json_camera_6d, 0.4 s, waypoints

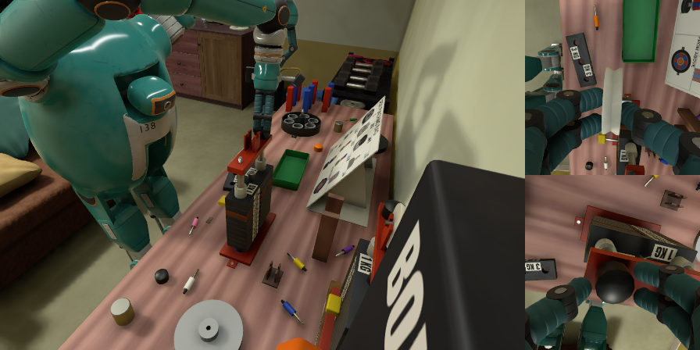R 1 -115 672, -7 87 49, -6 49 -87, 33, tips 0 -25 146, 12 24 147, -12 24 147. L 40 -321 788, -7 80 60, 92 28 -26, 9, tips 0 12 145, 12 -13 146, -12 -13 146. Base. Camera 623, 4 -80 -60
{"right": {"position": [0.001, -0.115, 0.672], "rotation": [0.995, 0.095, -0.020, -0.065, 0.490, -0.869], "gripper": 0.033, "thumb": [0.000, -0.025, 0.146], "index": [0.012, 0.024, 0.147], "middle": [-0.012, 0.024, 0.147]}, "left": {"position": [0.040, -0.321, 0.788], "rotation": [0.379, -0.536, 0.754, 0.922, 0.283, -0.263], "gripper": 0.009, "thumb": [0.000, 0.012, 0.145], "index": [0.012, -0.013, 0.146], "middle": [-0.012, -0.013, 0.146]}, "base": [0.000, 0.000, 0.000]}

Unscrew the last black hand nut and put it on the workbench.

{"right": {"position": [0.001, -0.112, 0.673], "rotation": [0.995, 0.094, -0.015, -0.059, 0.491, -0.869], "gripper": 0.022, "thumb": [0.000, -0.019, 0.145], "index": [0.012, 0.018, 0.146], "middle": [-0.012, 0.019, 0.147]}, "left": {"position": [0.040, -0.320, 0.789], "rotation": [0.379, -0.536, 0.754, 0.922, 0.285, -0.261], "gripper": 0.000, "thumb": [0.000, -0.003, 0.138], "index": [0.012, -0.001, 0.142], "middle": [-0.012, -0.002, 0.142]}, "base": [0.000, 0.000, 0.000]}
